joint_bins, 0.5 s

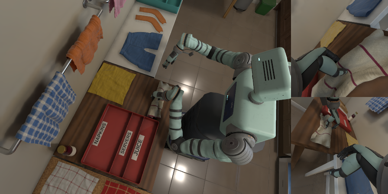R joints 30 42 -1 116 102 -110 17, 469 -233 88, 0 0 -100, 58 82 0, 43, tips 13 11 104, 18 67 105, 4 68 105. L joints 47 14 -44 108 49 -126 103, 480 5 21, 1 1 -100, -100 -1 -1, 10, tips 12 -23 105, 19 -45 106, 4 -46 106. Torso joints 202. Base. Camera 501 429 1024, 4 -38 -92, -95 -31 8

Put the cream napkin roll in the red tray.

128 128 128 128 128 128 128 137 128 128 128 128 128 128 128 128 128 131 126 132 131 137 116 132 0 128 128 128 128 128 128 128 128 128 128 128 128 128
